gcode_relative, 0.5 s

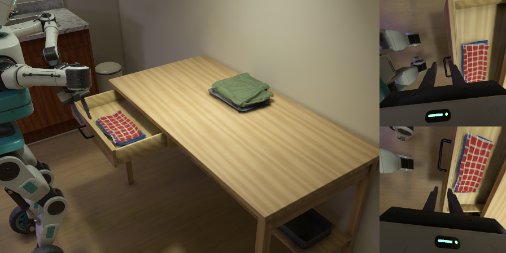R 330 -177 862, 21 0 -98, 98 1 21, 31. L 309 22 872, 11 0 -99, 99 2 11, 39. Base. Camera -65 -1770 1771, 44 73 -53, 85 -53 -2

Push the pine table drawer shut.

M100 (base) -78.9 0.0 0.0
